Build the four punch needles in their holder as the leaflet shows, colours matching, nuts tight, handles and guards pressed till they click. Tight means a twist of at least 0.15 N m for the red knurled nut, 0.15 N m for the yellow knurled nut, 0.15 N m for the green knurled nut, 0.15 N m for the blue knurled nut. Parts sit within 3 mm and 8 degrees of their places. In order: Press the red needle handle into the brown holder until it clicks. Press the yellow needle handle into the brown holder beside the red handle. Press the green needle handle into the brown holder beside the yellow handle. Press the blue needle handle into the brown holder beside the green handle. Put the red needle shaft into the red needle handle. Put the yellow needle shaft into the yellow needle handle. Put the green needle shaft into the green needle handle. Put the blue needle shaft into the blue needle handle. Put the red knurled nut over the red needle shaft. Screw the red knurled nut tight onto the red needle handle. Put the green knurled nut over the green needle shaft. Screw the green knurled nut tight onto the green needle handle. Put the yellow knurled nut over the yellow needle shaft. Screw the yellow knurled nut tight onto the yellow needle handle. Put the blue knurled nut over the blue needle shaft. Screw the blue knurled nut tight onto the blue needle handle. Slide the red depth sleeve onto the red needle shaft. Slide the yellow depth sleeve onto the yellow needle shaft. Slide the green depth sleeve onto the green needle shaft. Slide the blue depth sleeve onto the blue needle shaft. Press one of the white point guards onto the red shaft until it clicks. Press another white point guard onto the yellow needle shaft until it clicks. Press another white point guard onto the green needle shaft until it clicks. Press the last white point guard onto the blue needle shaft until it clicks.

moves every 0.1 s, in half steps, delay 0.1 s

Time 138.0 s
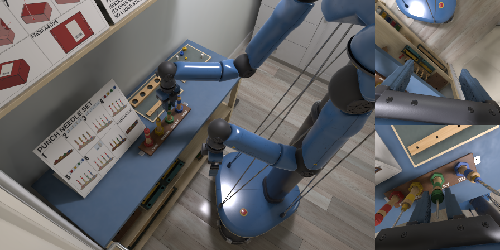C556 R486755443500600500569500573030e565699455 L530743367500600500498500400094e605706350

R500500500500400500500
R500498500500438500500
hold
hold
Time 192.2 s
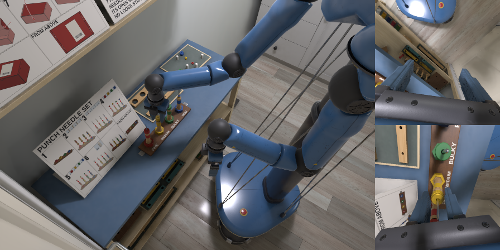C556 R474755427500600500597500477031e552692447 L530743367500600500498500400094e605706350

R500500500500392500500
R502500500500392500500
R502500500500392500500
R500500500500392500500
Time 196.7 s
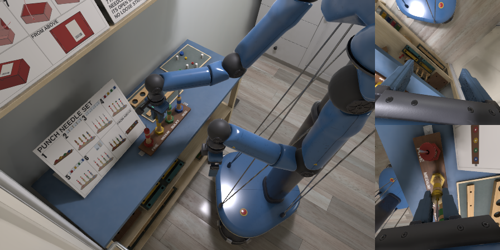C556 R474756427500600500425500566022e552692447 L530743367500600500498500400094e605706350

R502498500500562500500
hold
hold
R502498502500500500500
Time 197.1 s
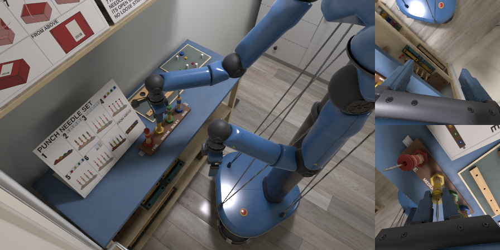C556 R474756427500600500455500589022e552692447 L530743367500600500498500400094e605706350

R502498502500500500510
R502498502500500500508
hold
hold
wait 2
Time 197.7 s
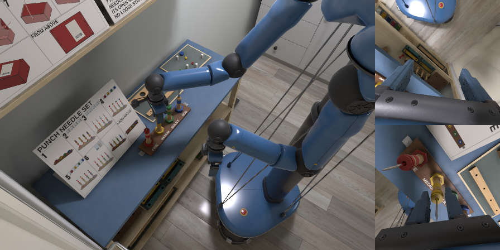C556 R475755427500600500455500589032e552692447 L530743367500600500498500400094e605706350

R500500498500492498500
R500500498500454498500
R498500498500412500500
R500500500500396502500
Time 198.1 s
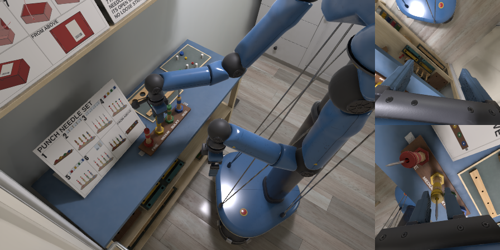C556 R475755427501600500441500581030e552691447 L530743367500600500498500400094e605706350

R500498500500392500500
R502498500500392500500
R500500500500392500500
R500500500500392500500
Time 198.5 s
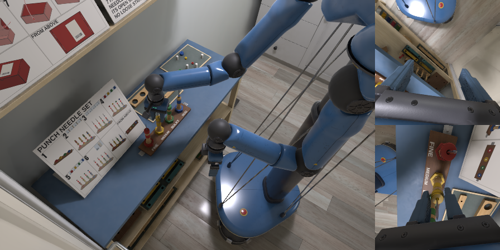C556 R475755427500600500401500512030e552692447 L530743367500600500498500400094e605706350

R500500500500392500500
R500500500500392500500
R500500500500392500500
R500498500500392500500
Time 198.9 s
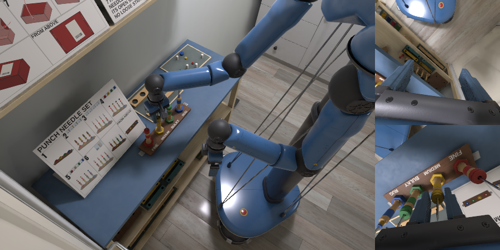C556 R474756427500600500424500435030e552692447 L530743367500600500498500400094e605706350

R502498500500392500500
R502500500500392500500
R500500500500390500500
R500500500500392500500
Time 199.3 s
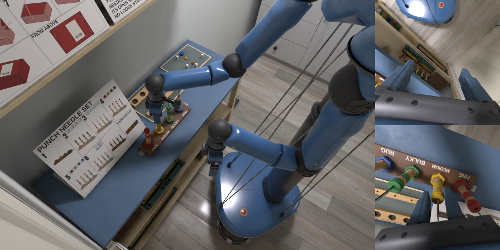C556 R475755427500600500498500400030e552692447 L530743367500600500498500400094e605706350

R500500500500392500500
R500500500502392500500
R500498500502392500500
R500498500500392500500
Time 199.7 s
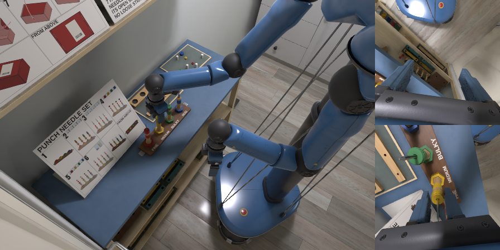C556 R474756427500600500573500432030e552692447 L530743367500600500498500400094e605706350

R500500500500392500500
R500500500500392500500
R502498500500392500500
R500498500500392500500
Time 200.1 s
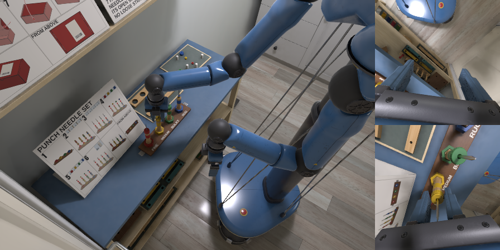C556 R474756427500600500600500508030e552692447 L530743367500600500498500400094e605706350

R500500500500392500500
R500500500500392500500
R500500500500392500500
R500500500500392500500
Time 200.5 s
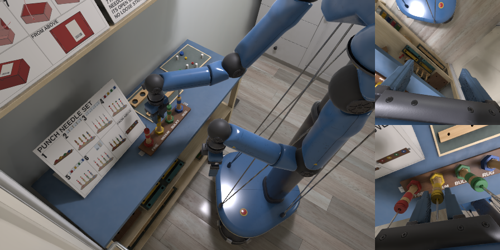C556 R475755427500600500561500579030e552692447 L530743367500600500498500400094e605706350

R500498500500400500500
R500498500500438500500
R500498500500478500500
hold
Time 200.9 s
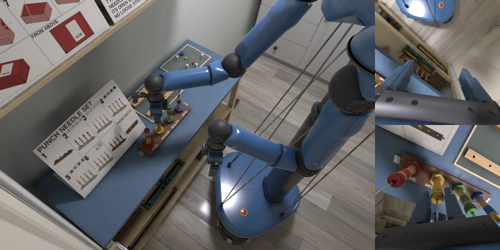C556 R474755427500600500497500600030e551691447 L530743367500600500498500400094e605706350

R500500500500500500482
hold
hold
hold
hold
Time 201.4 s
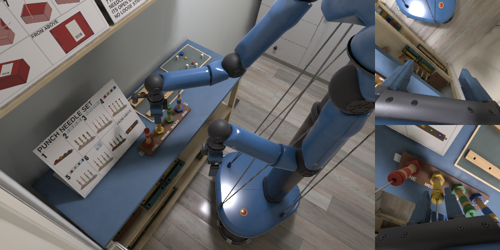C556 R474756427500600500495500600027e551691447 L530743367500600500498500400094e605706350

hold
R502500500500508500500
R502500500500548500500
R502500500500588500500
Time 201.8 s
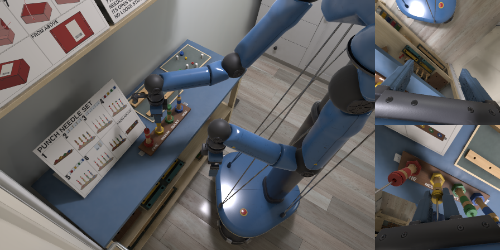C556 R474756427500600500498500600024e552691447 L530743367500600500498500400094e605706350

R502500500500604500500
R502500500500608500500
R500500500500608500500
R500500500500608500500
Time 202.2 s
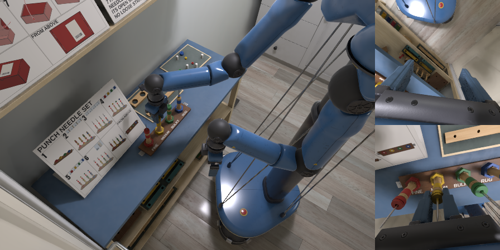C556 R474756427500600500566500575024e552691447 L530743367500600500498500400094e605706350

R502500500500608500500
R500500500500608500500
R500500500500608500500
R500500500502608500500
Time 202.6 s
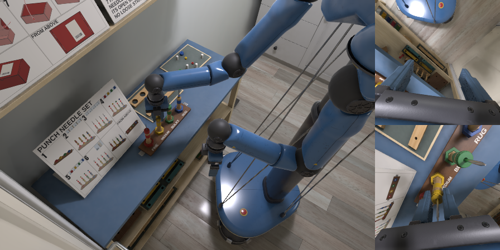C556 R474756427500600500600500501024e552692447 L530743367500600500498500400094e605706350

R500500500502608500500
R500500502500608500500
R500500502500608500500
R500500500500608500500
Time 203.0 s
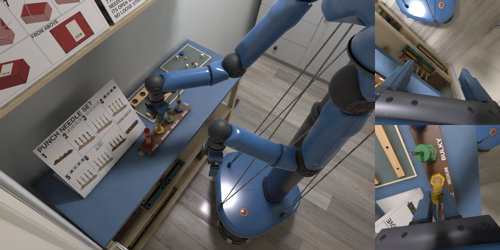C556 R475756427500600500568500427024e552692447 L530743367500600500498500400094e605706350

R500500500500608500500
R500500500500610500500
R500500500500608500500
R500500502500608500500
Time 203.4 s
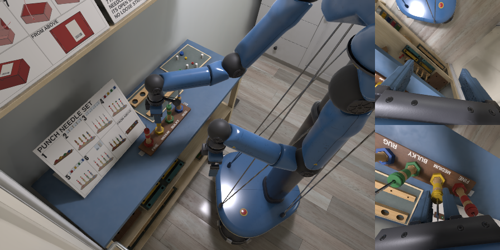C556 R475756427500600500490500400024e552692447 L530743367500600500498500400094e605706350

R500500502500608500500
R500500502500608500500
R500500502500608500500
R500500502500608500500
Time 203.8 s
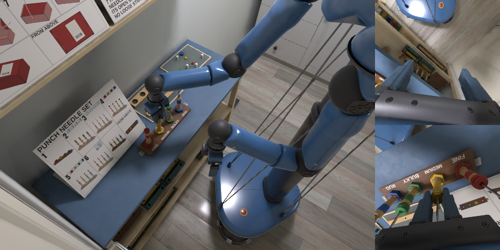C556 R475756427500600500420500440024e552692447 L530743367500600500498500400094e605706350

R500500502500608500500
R500500502500608500500
R502500502500608500500
R502500502500608500500
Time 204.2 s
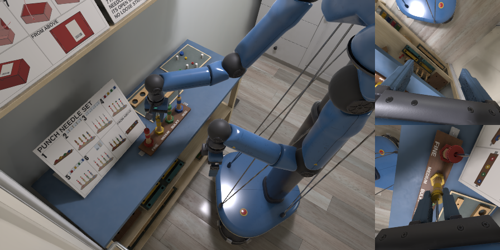C556 R474756427500600500402500520024e552692447 L530743367500600500498500400094e605706350

R502500502500608500500
R502500502500602500500
R502500500500562500500
R502500500500520500500
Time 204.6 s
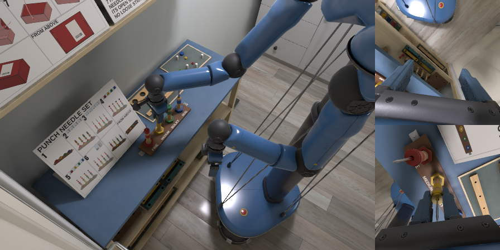C556 R474756427500600500447500585024e552692447 L530743367500600500498500400094e605706350

hold
hold
R502498502500500500510
R502498502500500498507
hold
